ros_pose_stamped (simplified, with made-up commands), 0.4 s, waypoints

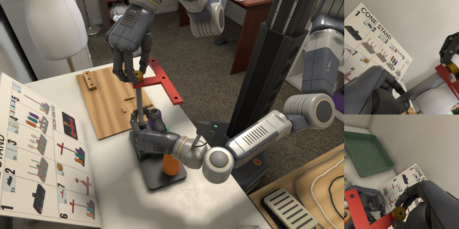R 641 65 353, 0 0 -100, 95 32 0, 22, tips 14 27 124, 24 63 126, 6 65 125, -10 40 62, -21 39 56. L 643 69 231, -25 -97 0, -97 25 1, 1, tips 16 -36 124, 16 -58 125, 7 -45 63, -10 -43 56, -22 -42 51. Base. Camera 843 442 663, -44 -53 -72, -79 61 3
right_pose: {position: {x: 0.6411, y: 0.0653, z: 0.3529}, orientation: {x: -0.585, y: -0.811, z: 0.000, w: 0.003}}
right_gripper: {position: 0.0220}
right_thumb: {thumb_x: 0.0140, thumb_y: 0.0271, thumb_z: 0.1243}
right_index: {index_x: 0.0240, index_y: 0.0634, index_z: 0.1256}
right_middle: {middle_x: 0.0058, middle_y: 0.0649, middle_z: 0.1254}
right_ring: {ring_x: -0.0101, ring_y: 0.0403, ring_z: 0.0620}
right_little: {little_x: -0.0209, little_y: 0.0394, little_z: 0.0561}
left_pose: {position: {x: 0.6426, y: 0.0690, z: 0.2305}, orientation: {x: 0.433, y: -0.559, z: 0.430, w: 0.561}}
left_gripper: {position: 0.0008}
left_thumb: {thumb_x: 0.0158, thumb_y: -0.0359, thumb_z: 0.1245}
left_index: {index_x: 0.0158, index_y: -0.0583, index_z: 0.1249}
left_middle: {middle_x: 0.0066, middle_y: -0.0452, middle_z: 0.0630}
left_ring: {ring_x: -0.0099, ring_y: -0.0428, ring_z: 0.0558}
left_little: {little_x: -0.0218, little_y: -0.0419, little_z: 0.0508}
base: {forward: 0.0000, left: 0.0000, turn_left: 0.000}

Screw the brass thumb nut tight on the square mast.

right_pose: {position: {x: 0.6417, y: 0.0651, z: 0.3529}, orientation: {x: -0.858, y: -0.513, z: 0.000, w: -0.003}}
right_gripper: {position: 0.0072}
right_thumb: {thumb_x: 0.0166, thumb_y: 0.0370, thumb_z: 0.1224}
right_index: {index_x: 0.0225, index_y: 0.0584, index_z: 0.1248}
right_middle: {middle_x: 0.0055, middle_y: 0.0597, middle_z: 0.1242}
right_ring: {ring_x: -0.0100, ring_y: 0.0402, ring_z: 0.0593}
right_little: {little_x: -0.0207, little_y: 0.0395, little_z: 0.0531}
left_pose: {position: {x: 0.6427, y: 0.0686, z: 0.2265}, orientation: {x: 0.436, y: -0.559, z: 0.428, w: 0.560}}
left_gripper: {position: 0.0000}
left_thumb: {thumb_x: 0.0147, thumb_y: -0.0657, thumb_z: 0.1113}
left_index: {index_x: 0.0218, index_y: -0.0286, index_z: 0.1100}
left_middle: {middle_x: 0.0065, middle_y: -0.0442, middle_z: 0.0642}
left_ring: {ring_x: -0.0102, ring_y: -0.0422, ring_z: 0.0561}
left_little: {little_x: -0.0214, little_y: -0.0419, little_z: 0.0507}
base: {forward: -0.0001, left: 0.0000, turn_left: 0.000}
